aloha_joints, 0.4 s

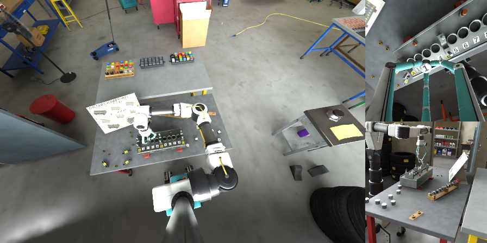R joints 85 5 -87 88 -95 88 56, 422 171 211, 0 8 -100, -89 -45 -4, 27, tips 0 -18 199, 14 9 199, -20 12 199. Torso joints 437. Base. Camera 45 -19 1143, 45 -10 -89, -23 -97 0
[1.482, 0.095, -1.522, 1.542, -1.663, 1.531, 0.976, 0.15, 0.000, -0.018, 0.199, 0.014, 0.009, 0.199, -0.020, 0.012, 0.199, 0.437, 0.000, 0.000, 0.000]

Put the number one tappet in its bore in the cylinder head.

[1.425, -0.084, -1.564, 1.296, -1.719, 1.461, 0.904, 0.07, 0.000, -0.003, 0.194, -0.008, -0.002, 0.190, 0.004, -0.002, 0.190, 0.437, 0.000, 0.000, 0.000]
